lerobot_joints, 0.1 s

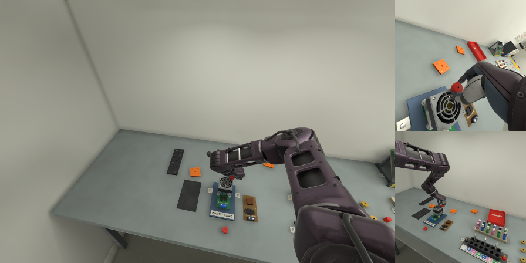R joints 73 48 -117 85 53 -78 145, 458 -356 107, 0 1 -100, 2 -100 -1, 10, tips 14 23 104, 13 55 105, 5 37 55, -8 36 50, -18 35 45. Torso joints 880. Base. Camera 129 -38 759, 69 -30 -66, -41 -91 0
{"j1.pos": 72.5, "j2.pos": 47.9, "j3.pos": -117.1, "j4.pos": 84.8, "j5.pos": 52.6, "j6.pos": -77.6, "j7.pos": 145.2, "grip.pos": 13, "thumb_x.pos": 13.9, "thumb_y.pos": 23.3, "thumb_z.pos": 104.2, "index_x.pos": 13.4, "index_y.pos": 55.4, "index_z.pos": 105.4, "middle_x.pos": 5.1, "middle_y.pos": 36.8, "middle_z.pos": 55.1, "ring_x.pos": -8.1, "ring_y.pos": 35.6, "ring_z.pos": 49.5, "little_x.pos": -18.3, "little_y.pos": 34.5, "little_z.pos": 45.0, "t1.pos": 879.5, "forward.pos": 0.0, "left.pos": 0.0, "turn_left.pos": 0.0}

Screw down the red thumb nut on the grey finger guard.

{"j1.pos": 76.7, "j2.pos": 39.0, "j3.pos": -124.5, "j4.pos": 69.4, "j5.pos": 77.9, "j6.pos": -79.8, "j7.pos": 158.8, "grip.pos": 0, "thumb_x.pos": 13.9, "thumb_y.pos": 24.3, "thumb_z.pos": 104.2, "index_x.pos": 13.4, "index_y.pos": 54.4, "index_z.pos": 105.4, "middle_x.pos": 5.0, "middle_y.pos": 36.8, "middle_z.pos": 55.0, "ring_x.pos": -8.1, "ring_y.pos": 34.9, "ring_z.pos": 49.9, "little_x.pos": -17.9, "little_y.pos": 33.8, "little_z.pos": 45.6, "t1.pos": 878.7, "forward.pos": -0.1, "left.pos": 0.0, "turn_left.pos": 0.0}
